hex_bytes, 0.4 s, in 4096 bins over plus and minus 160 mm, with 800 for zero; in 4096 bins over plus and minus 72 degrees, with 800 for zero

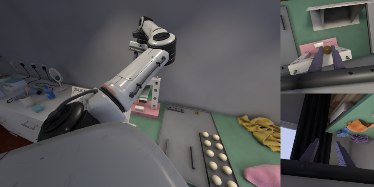R 545 333 -177, 87 50 -1, 1 0 100, 56. L -29 223 589, -23 96 -15, -92 -16 36, 26. Base. Head 65 33. Camera 567, 0 55 84, 100 0 0

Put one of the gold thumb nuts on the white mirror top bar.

800800800800800800908601B4F8248D76F37AEFFF800800800800800
